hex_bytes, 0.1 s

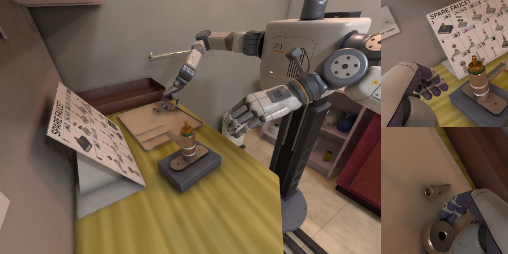R -138 438 913, -1 100 -1, -94 0 34, 56, tips 15 11 124, 24 82 125, 7 83 125, -10 40 66, -21 39 60. L 121 252 394, -35 89 29, 92 27 30, 60, tips 15 -9 124, 21 -84 126, 4 -84 126, -12 -85 121, -28 -87 109. Base. Camera 1314, -3 54 84, 100 6 0

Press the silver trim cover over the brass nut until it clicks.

8008008008067F78016AA8008008008008008008008008008008008008008008008008008008008008005EF800800800800800800800800800800800800800800800800800800
